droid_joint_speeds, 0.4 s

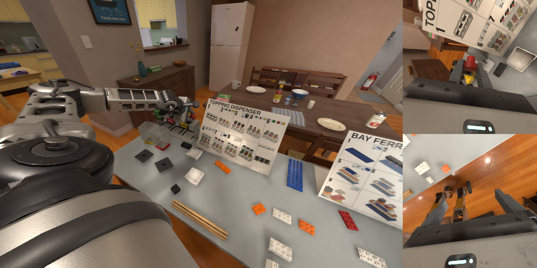R joints 103 79 -97 143 -84 91 -116, 271 -260 260, 0 0 -100, 0 -100 0, 110. L joints 66 89 -81 99 -122 36 -39, 496 528 221, 69 18 -70, -63 -33 -71, 30. Torso joints 473. Base. Head 45 38. Camera 101 61 578, 56 56 -61, 71 -71 0

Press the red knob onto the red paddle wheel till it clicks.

[0.00, 0.00, 0.00, 0.00, 0.00, 0.00, 0.00, 0.00, -0.08, 0.15, -0.04, -0.14, 0.26, -0.28, 0.42, 1.00, 0.000, 0.000, 0.000, 0.000, 0.00, 0.00]
